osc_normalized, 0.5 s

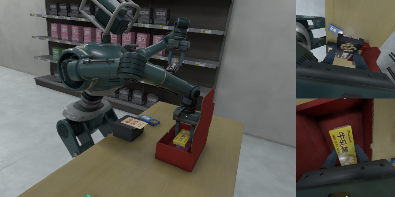R 491 -21 81, 1 -1 -100, -100 -2 -1, 54. L 314 228 352, 1 -21 -98, 100 2 1, 53. Base. Camera 697 -819 534, -42 84 -34, 88 47 9

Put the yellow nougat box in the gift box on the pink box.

[0.001, 0.001, -0.249, 0.000, 0.000, 0.000, 0.05, 0.000, 0.000, 0.000, 0.000, 0.000, 0.000, 0.19, 0.000, 0.000, 0.000]
